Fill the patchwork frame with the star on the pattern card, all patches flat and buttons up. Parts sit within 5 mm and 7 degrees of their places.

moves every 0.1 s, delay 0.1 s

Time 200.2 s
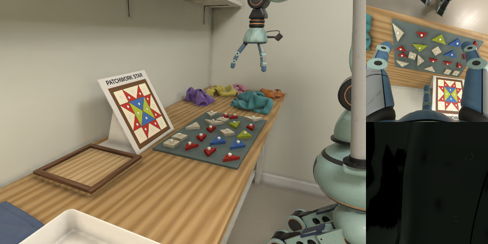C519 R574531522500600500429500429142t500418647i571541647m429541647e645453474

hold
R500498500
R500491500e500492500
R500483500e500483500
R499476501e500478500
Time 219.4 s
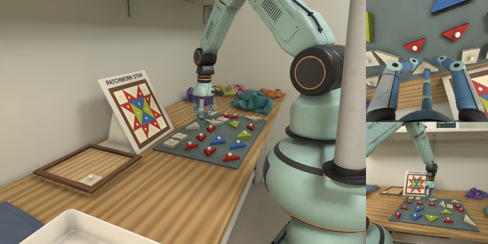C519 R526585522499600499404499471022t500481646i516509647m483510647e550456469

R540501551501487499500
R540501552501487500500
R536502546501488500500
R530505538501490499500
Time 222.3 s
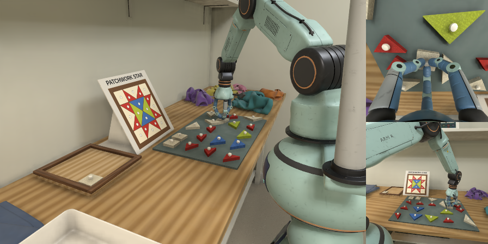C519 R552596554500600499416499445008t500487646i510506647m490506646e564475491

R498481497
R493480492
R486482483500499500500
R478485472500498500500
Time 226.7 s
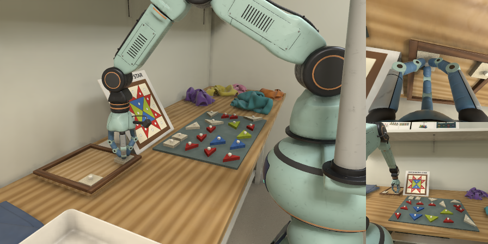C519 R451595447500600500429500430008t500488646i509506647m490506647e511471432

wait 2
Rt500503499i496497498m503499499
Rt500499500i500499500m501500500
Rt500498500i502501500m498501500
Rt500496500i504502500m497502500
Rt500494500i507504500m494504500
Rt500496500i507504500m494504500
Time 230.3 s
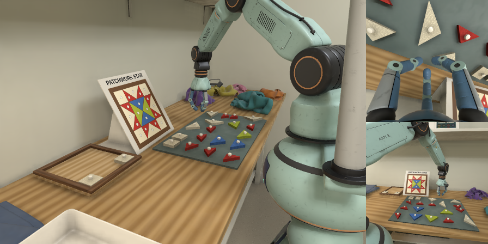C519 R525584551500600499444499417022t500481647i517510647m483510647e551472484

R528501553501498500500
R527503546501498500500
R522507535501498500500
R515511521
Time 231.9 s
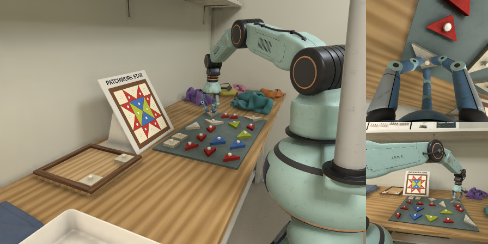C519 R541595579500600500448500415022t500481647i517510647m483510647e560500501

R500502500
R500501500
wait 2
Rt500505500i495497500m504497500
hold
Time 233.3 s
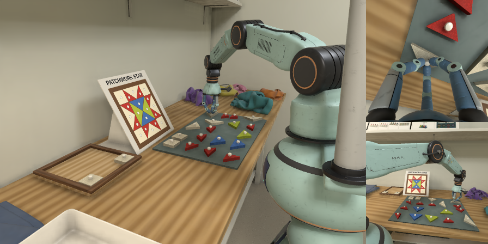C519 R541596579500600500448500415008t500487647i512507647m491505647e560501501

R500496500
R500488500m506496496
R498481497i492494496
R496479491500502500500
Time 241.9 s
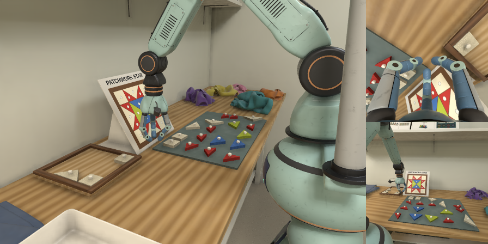C519 R479584461499600499405499531022t500481647i517510647m484510646e527454438

R549501542500497499500
R549500543501497499500
R549500543501496499500
R548501542500496499500
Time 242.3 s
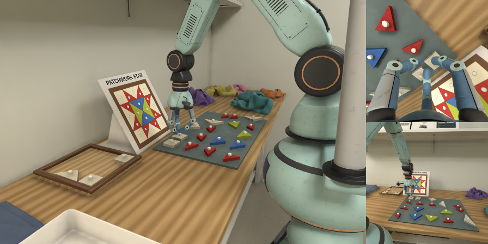C519 R501585478499600499404499526022t500481647i517510647m484510646e538450447

R547501544500497499500
R547500545501497499500
R547500545501497499500
R547500545501497499500
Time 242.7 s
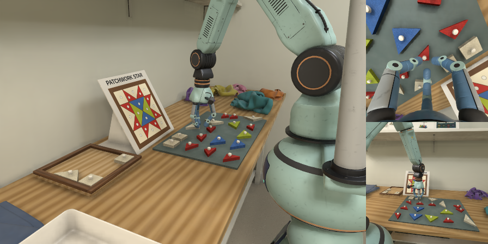C519 R522585497499600499402499521022t500481647i517510647m484510646e547449457

R546501545500497499500
R546501545500496499500
R546501545501496499500
R546500545501497499500
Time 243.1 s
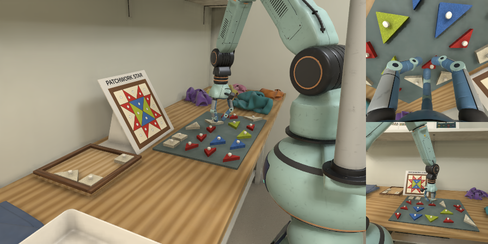C519 R543585515499600499401499516022t500481647i516510647m484510646e558451467

R547501545501497499500
R546501544500497499500
R547500544500497500500
R548501545501497500500
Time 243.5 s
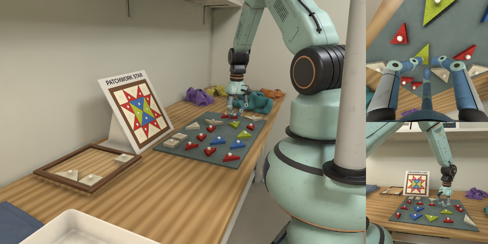C519 R564585534499600499401500511022t500481647i516510647m484510646e568455477

R547501543501497499500
R545501541501497499500
R540502535501497499500
R532506527
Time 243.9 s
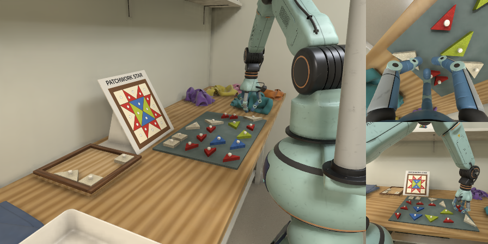C519 R584585552499600499400499507022t500481647i516510647m484510646e579463487

R520511518500499500500
R510511509500499500500
R504506503
hold
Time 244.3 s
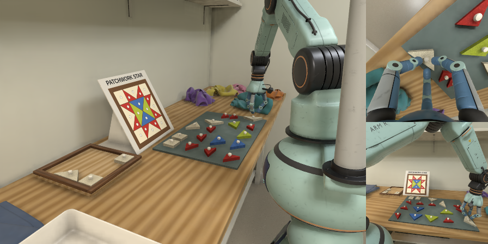C519 R592589558499600499400499505022t500481647i516510647m484510646e585470492

hold
hold
R498506502
R498512502
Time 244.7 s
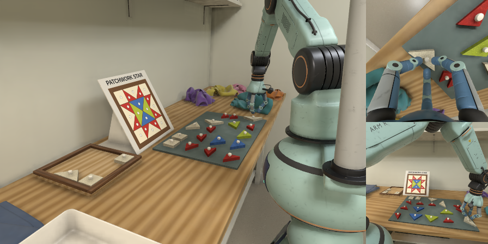C519 R593589558500600499400500505022t500481647i516510647m484510646e585470492

R499514502
R499512501
R499509500
R500506500
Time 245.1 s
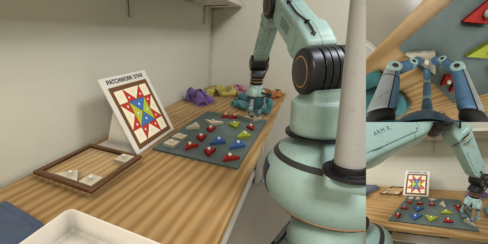C519 R592595559500600499400500505022t500481647i516510647m484510646e585474495

R500502500
hold
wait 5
Rt500505500i495497500m504498500
hold
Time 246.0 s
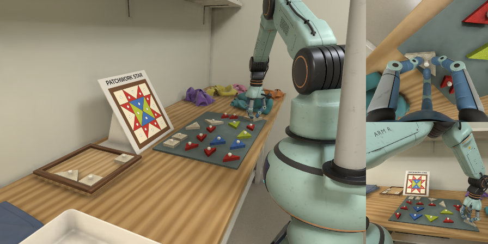C519 R592596559500600499400500505022t500481647i516510647m484510646e585475495

Rt500505500i495497500m504498500
Rt500505500i495497500m504498500
Rt500505500i495497500m504498500
Rt500503500i495497499m504497500
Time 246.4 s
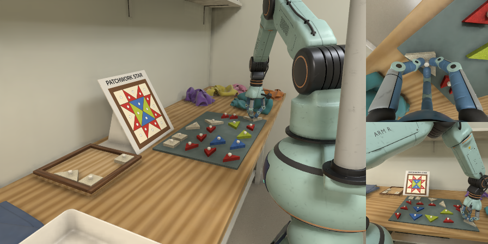C519 R592596559500600499400500505011t500486647i511507647m488507646e585475495

Ri498498499m500499500
R500501500t500505497i494496496m504497497
Rt500507496i491495494m507496495
Ri491495495m507496496
R500496500
R500487500501500500500t500505498i493496497m505497498
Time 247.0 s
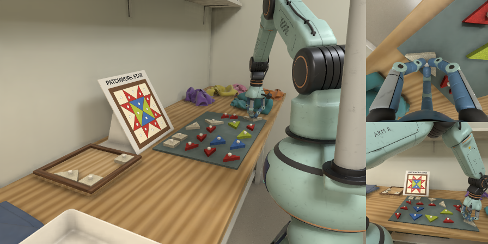C519 R592596559500600499400500505007t500488647i509506647m490506646e585475495

R498481497501501499500t500504498i495496497m504498498
R493480493501502499500
R484481486500505500500
R474485476500509500500
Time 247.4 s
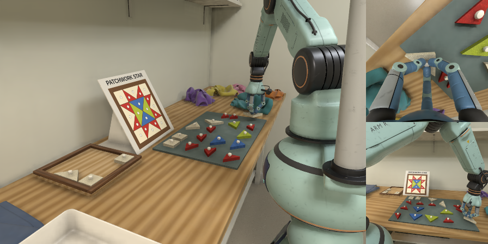C519 R591589557500600501400500506008t500488647i509506647m489506646e584469492

R465490468500513500500
R457495460500515500500
R453499456499517500500
R452500455499517501500t500505497i493495496m506497497
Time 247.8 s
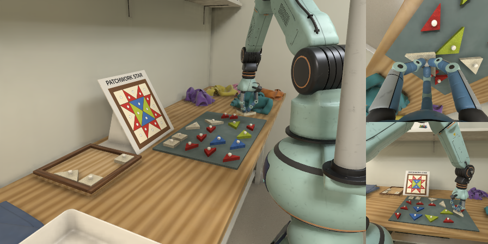C519 R576584545501600501403500524008t500488647i510506647m489506646e576459483

R452500457500517501500t500506498
R451500456500517500500m507496497
R453500456499517500500t500506498
R452500456499518501500t500506497i492495496
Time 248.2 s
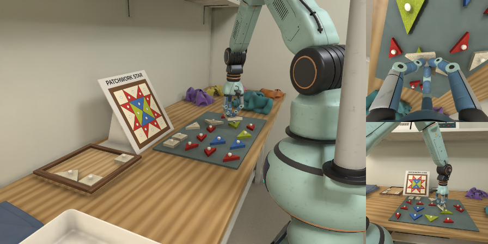C519 R554585526501600502412500548007t500488647i510506647m489506646e564453473

R453500457499517501500
R453500457499517501500
R452500457500517501500
R452501457500517501500
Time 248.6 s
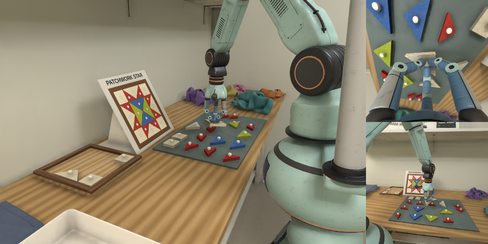C519 R533585507501600501428500569007t500488647i509506647m490506647e554450463

R453501457499517501500
R451500456499517501500
R452500457500517501500
R452500457500517501500
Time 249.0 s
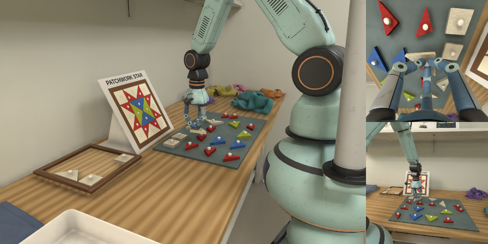C519 R512585489501600501447500585007t500488647i509506647m490506647e543449453

R451500457499517501500
R451500457499517501500
R452501457500517501500
R451501456500518501500
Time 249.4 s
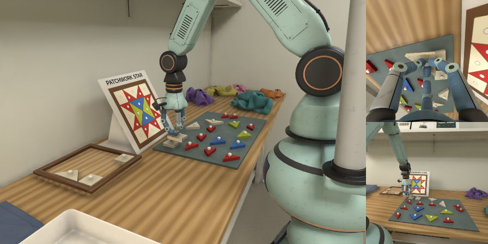C519 R491585470501600501471499596007t500488647i509506647m490506647e533451444

R451501456499518501500
R451500457499517501500
R451500457500517501500
R451501456500518501500
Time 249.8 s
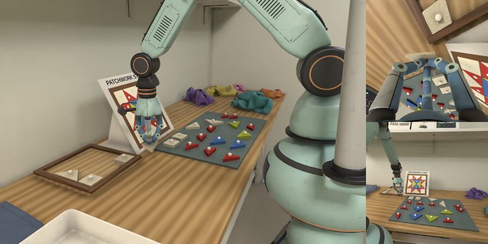C519 R469585452501600501496499600007t500488647i509506647m490506647e523457434

R455502459499516501500i493494496m507496496
R459503464499514501500
R468507473500511501500
R481512483500507501500
